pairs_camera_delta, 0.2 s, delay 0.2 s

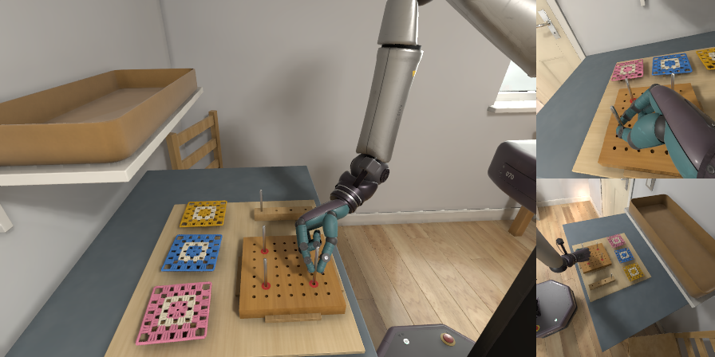R 88 161 501, -8 93 -37, -99 -4 10, 0, tips 15 39 124, 17 55 126, 7 45 63, -10 43 56, -22 42 51. Base. Camera 1263, -1 -87 -49

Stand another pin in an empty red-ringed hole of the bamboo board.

position x=+0 y=+3 z=+2 rotation rx=+0.1 ry=+0.1 rz=+0.0 thumb thumb_x=+3 thumb_y=+8 thumb_z=-2 index index_x=+1 index_y=-9 index_z=-3 middle middle_x=+0 middle_y=+0 middle_z=+0 ring ring_x=+0 ring_y=+0 ring_z=+0 little little_x=+0 little_y=+0 little_z=+0 | base forward=+0 left=+0 turn_left=+0.0
